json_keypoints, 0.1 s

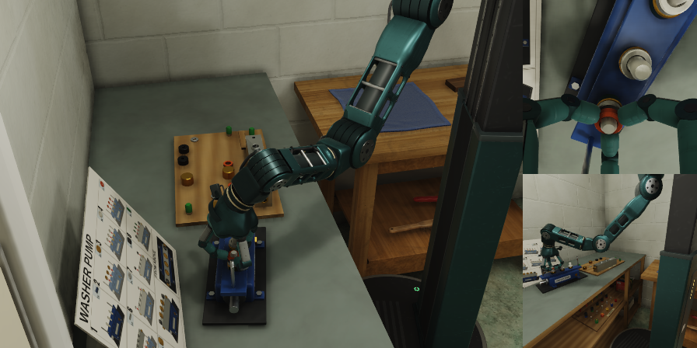R 461 375 97, 1 -1 -100, -100 2 -1, 19, tips 0 -19 134, 15 9 132, -15 9 133. Base. Camera 333 1253 934, 6 -82 -57, -100 -7 -2
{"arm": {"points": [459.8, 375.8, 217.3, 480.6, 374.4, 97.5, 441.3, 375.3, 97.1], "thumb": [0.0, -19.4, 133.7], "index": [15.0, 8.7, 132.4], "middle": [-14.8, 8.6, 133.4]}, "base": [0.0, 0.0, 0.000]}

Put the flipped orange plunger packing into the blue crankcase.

{"arm": {"points": [461.3, 375.8, 202.2, 474.1, 374.0, 82.2, 449.3, 374.6, 82.1], "thumb": [0.0, -5.8, 126.4], "index": [-3.0, -4.3, 120.4], "middle": [4.2, -4.4, 119.4]}, "base": [-0.1, 0.0, 0.000]}
